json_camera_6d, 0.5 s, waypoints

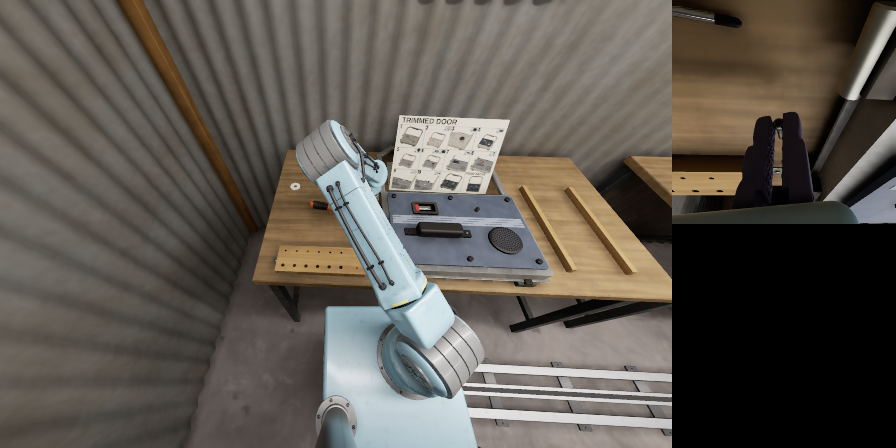R 119 -30 863, 3 67 74, 97 -20 15, 8. Base. Head 0 55. Camera 741, 0 -57 -82
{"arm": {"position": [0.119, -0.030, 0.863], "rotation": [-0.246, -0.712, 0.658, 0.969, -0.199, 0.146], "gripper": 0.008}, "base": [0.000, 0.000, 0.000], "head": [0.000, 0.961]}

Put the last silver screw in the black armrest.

{"arm": {"position": [0.129, -0.026, 0.838], "rotation": [-0.898, -0.416, 0.144, 0.427, -0.741, 0.519], "gripper": 0.000}, "base": [0.000, 0.000, 0.000], "head": [0.000, 0.961]}
